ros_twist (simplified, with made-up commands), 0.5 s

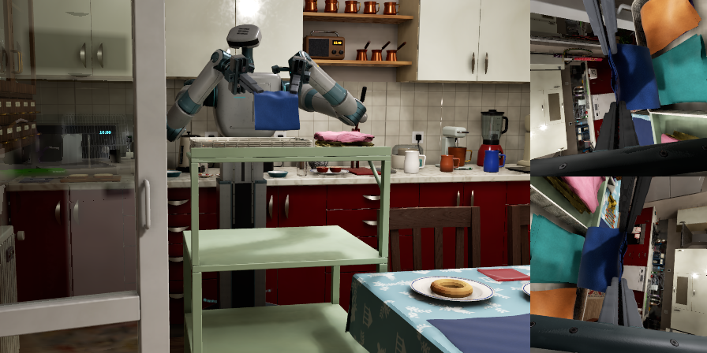R 839 -96 1344, 82 36 -44, 47 0 88, 3. L 840 22 1343, 84 -31 -45, -47 0 -88, 3. Base. Camera 2793 -467 1301, -97 20 -12, 20 98 1

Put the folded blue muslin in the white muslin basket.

right_twist: {linear: {x: 0.067, y: -0.002, z: -0.049}, angular: {x: 0.02, y: 0.00, z: 0.00}}
right_gripper: {position: 0.001}
left_twist: {linear: {x: 0.068, y: -0.004, z: -0.048}, angular: {x: 0.00, y: 0.00, z: 0.00}}
left_gripper: {position: 0.000}
cmd_vel: {linear: {x: 0.000, y: 0.000}, angular: {z: 0.000}}
